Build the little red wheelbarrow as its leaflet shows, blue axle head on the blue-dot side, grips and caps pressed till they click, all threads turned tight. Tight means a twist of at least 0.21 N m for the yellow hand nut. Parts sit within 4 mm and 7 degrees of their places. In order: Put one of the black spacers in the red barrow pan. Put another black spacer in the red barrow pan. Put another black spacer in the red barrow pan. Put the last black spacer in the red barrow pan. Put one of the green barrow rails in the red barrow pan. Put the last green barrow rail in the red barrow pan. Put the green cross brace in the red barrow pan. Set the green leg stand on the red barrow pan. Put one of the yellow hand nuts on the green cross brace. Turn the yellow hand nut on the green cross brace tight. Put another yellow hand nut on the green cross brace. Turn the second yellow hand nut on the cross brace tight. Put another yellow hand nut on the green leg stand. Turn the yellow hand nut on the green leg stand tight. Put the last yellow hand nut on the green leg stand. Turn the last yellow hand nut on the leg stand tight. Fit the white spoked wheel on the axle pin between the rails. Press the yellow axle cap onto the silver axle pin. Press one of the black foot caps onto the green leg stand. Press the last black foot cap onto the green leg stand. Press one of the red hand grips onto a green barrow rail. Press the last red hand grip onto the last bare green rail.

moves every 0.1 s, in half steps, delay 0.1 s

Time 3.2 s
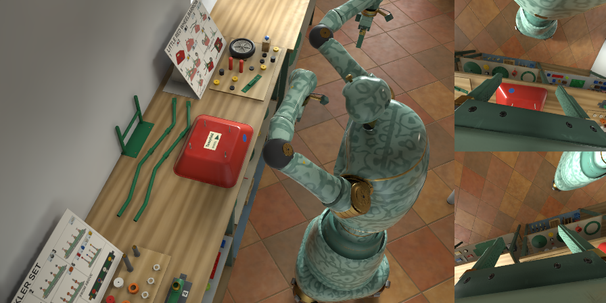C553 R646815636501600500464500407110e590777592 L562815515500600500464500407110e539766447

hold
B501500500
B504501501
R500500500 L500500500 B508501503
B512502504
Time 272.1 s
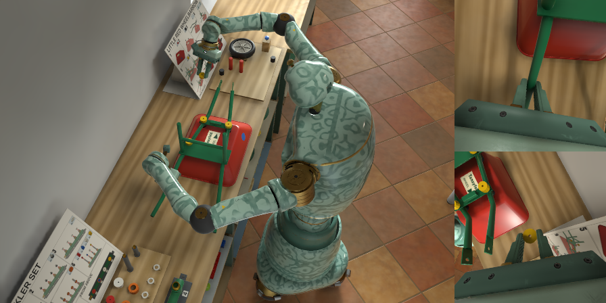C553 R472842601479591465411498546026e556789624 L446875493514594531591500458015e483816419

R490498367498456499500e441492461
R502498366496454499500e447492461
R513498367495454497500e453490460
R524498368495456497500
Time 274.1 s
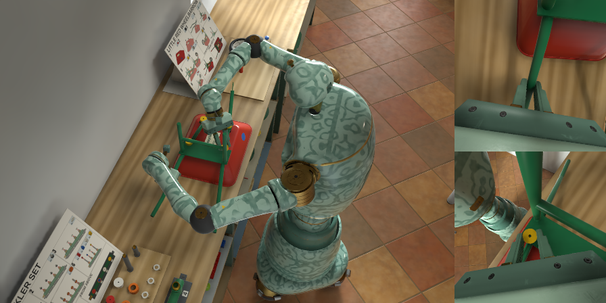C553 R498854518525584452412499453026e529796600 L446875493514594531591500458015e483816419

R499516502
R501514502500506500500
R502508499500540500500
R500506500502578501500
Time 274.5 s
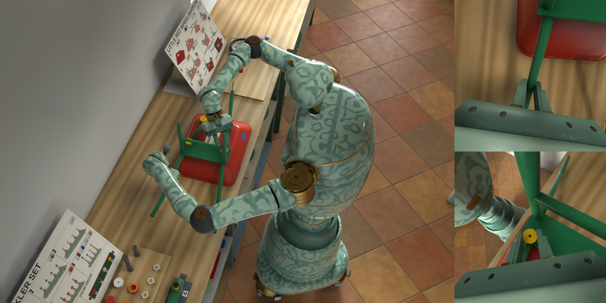C553 R497857518519584450407499464026e530797603 L446875493514594531591500458015e483816420

R498500501500592500500
R498500501500586500500
R498500501500582500500e520482519
R498502501500578500500
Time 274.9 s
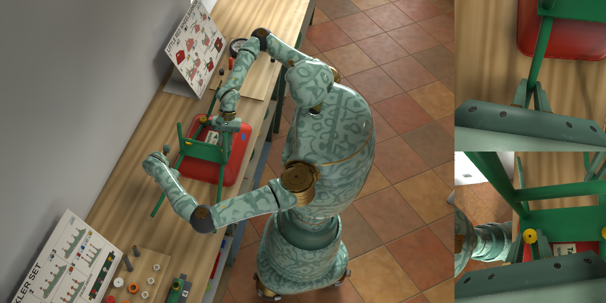C553 R497856518484584448404498527026e537794610 L446875493514594531591500458015e483816420

R501502502500578500500
R501502502499580498500
R501502502501592498500
R500502500499606498500
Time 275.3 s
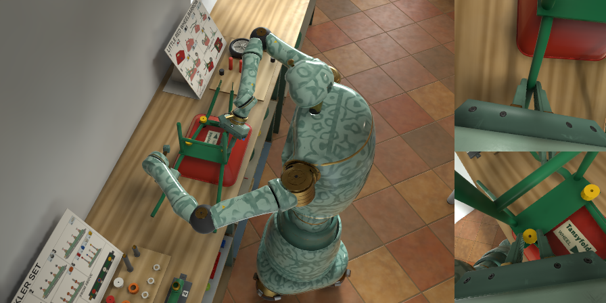C553 R497856518455583466438499579026e533793606 L446875493514594531591500458015e483816419

R500502500499614498500
R501502498498610499500e437476385
R503500497498572499500
R503500497498528499500
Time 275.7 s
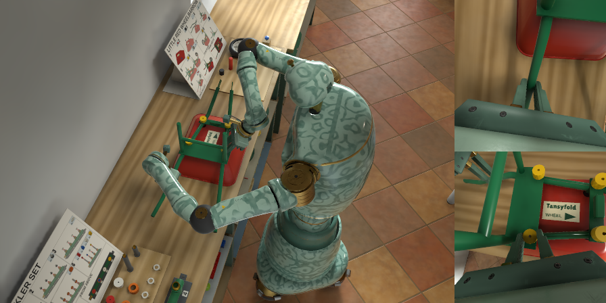C553 R497856519444583503505500600026e522789586 L446875493515594531591500458016e483816420

hold
hold
R499500498499450498510
R499500496499402498507e551516610
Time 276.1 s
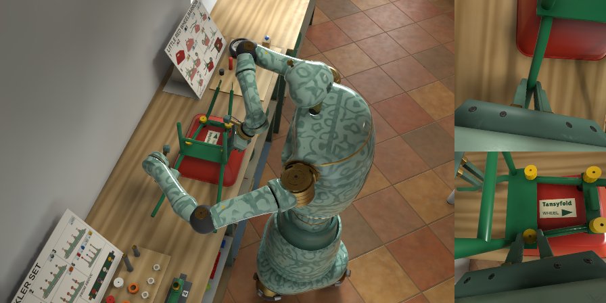C553 R497856518444583497495500600035e523790589 L446875492514594531591500458015e483816420

R502500499498382499500
R504498499498382499500e565508593
R503498497498396501500
R501496498498414501500e526482526
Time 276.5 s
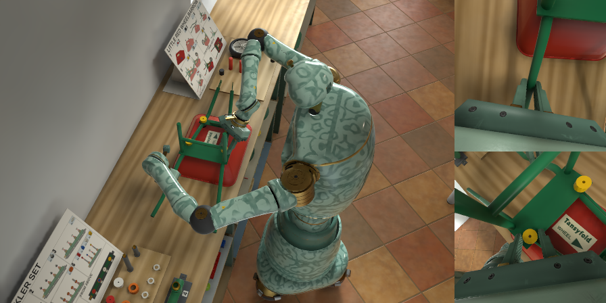C553 R497857518464584459423499564033e535792608 L446875492514594531591500458015e483816419

R502496499498420501500
R500496500496422501500
R502498499498424499500
R502498499498422499500
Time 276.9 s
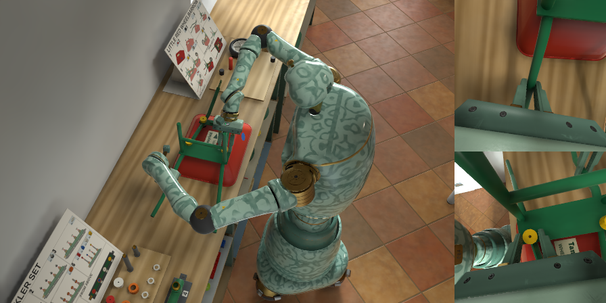C553 R497857518492584446401499513033e536792608 L446875492514594531591500458015e483816419

R504498499500412500500
R504498499501402502500
R504498499498420501500
R504500499498460499500
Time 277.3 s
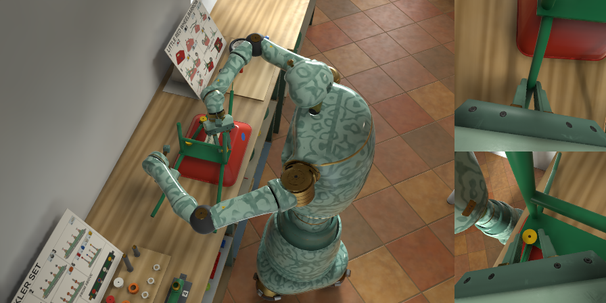C553 R497857518525584452412499452033e528795599 L446875492514594531591500458015e483816419

R502500499500512500467
R500500500502562501500
R496500501501590502500
R497500503501592502500
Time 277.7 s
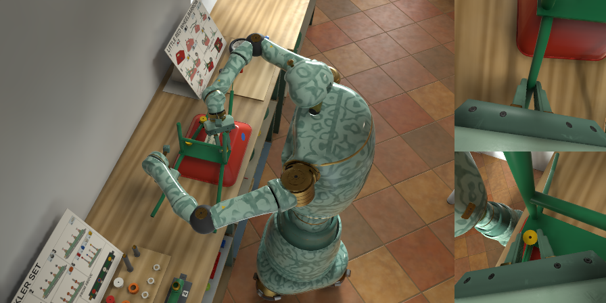C553 R497857518508584446401499483028e533795606 L446875492514594531591500458015e483816419

R499500502500584500500
R499500502500580500500e517480514
R499500502502580499500
R501500504499580498500
